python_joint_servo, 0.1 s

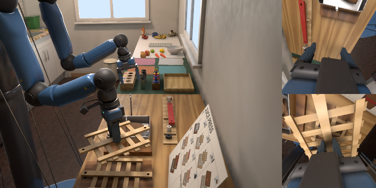R joints 20 7 107 2 -109 -48, 464 -353 205, 9 0 -100, 47 -88 4, 25. L joints -6 5 113 -1 -108 -85, 487 175 228, 19 0 -98, -98 1 -19, 84. Torso joints 842. Base. Camera 593 -1132 709, -4 92 -40, 100 3 -3
right.servo_j([0.357, 0.129, 1.863, 0.027, -1.908, -0.833])
right.gripper.move(0.025)
left.servo_j([-0.108, 0.091, 1.977, -0.018, -1.879, -1.477])
left.gripper.move(0.084)
torso.move(0.842)
base.move(0.000, 0.000, 0.000)

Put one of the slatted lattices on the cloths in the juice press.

right.servo_j([0.337, 0.124, 1.912, 0.036, -1.932, -0.921])
right.gripper.move(0.000)
